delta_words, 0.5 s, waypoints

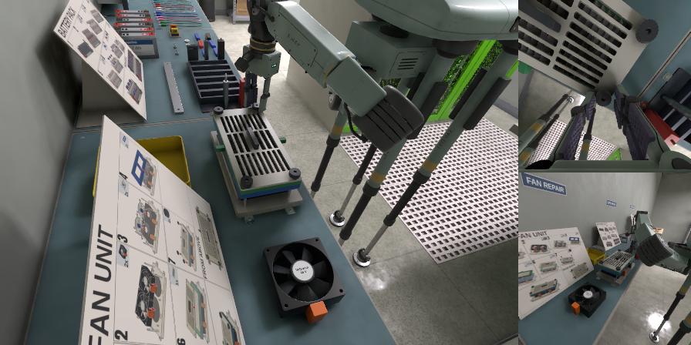R 31 398 687, 0 100 0, -75 0 66, 32. Base. Camera 513, 7 70 71, 100 -9 0

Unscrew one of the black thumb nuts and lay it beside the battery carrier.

R right 0 cw 70 B500500500
